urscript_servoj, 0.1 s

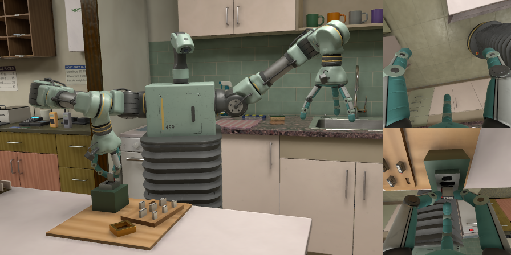R joints 106 42 -104 105 -97 109 -18, 413 -197 123, -31 6 -95, -71 -68 20, 22, tips 0 -20 146, 19 11 146, -13 7 144. L joints -11 128 11 90 -87 107 -117, 396 494 290, 0 0 -100, 0 -100 0, 142, tips 0 82 147, 71 -41 147, -71 -41 147. Torso joints 336. Camera 1620 144 463, -98 -7 -16, -6 100 -3
servoj([1.8521, 0.7298, -1.8208, 1.8291, -1.6942, 1.9080, -0.3056]) # right
rq_move(215) # right
set_thumb([0.000, -0.020, 0.146]) # right
set_index([0.019, 0.011, 0.146]) # right
set_middle([-0.013, 0.007, 0.144]) # right
servoj([-0.1904, 2.2271, 0.2007, 1.5665, -1.5222, 1.8689, -2.0467]) # left
rq_move(0) # left
set_thumb([0.000, 0.082, 0.147]) # left
set_index([0.071, -0.041, 0.147]) # left
set_middle([-0.071, -0.041, 0.147]) # left
set_torso([0.336])

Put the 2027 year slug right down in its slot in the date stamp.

servoj([1.8438, 0.7309, -1.8214, 1.8329, -1.6976, 1.9004, -0.3007]) # right
rq_move(243) # right
set_thumb([0.000, -0.016, 0.144]) # right
set_index([0.014, 0.004, 0.144]) # right
set_middle([-0.012, 0.007, 0.144]) # right
